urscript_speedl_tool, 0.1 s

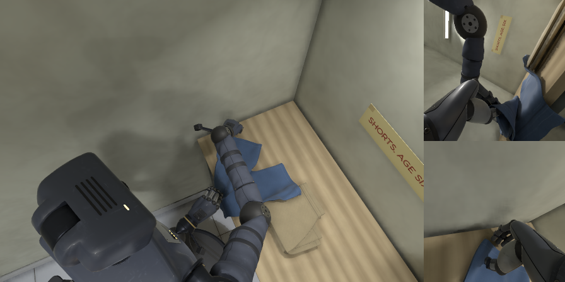R -22 1085 582, 0 100 0, 37 0 93, 37, tips 15 20 124, 21 73 125, 4 73 125, -12 73 122, -27 76 110. L -66 1046 308, 38 51 77, -66 73 -16, 0, tips 16 -39 125, 21 -52 126, 2 -47 125, -12 -47 122, -27 -49 110. Base. Camera 1916, -8 89 46, 100 9 0

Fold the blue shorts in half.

speedl(in_tool([0.001, 0.000, 0.032, 0.00, 0.00, 0.00]), a=5) # right
rq_move(154) # right
set_thumb([0.000, 0.000, 0.000]) # right
set_index([0.000, 0.000, 0.000]) # right
set_middle([0.000, 0.000, 0.000]) # right
set_ring([0.000, 0.000, 0.000]) # right
set_little([0.000, 0.000, 0.000]) # right
speedl(in_tool([0.000, 0.000, 0.000, 0.00, 0.00, 0.00]), a=5) # left
rq_move(255) # left
set_thumb([0.000, 0.000, 0.000]) # left
set_index([0.000, 0.000, 0.000]) # left
set_middle([0.000, 0.000, 0.000]) # left
set_ring([0.000, 0.000, 0.000]) # left
set_little([0.000, 0.000, 0.000]) # left
set_base([0.000, 0.000, 0.00])
